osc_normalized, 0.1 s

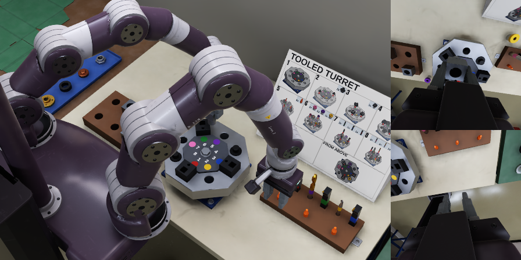R 332 -365 258, -1 0 -100, 1 -100 0, 31. L 500 -32 199, -1 1 -100, 0 -100 -1, 44. Base. Camera -291 -690 1362, 47 43 -77, 64 -77 -4

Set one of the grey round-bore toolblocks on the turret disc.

[0.000, 0.000, 0.000, 0.000, 0.000, 0.000, 0.33, 0.011, -0.043, -0.076, 0.000, 0.000, 0.000, 0.32, 0.000, 0.000, 0.000]
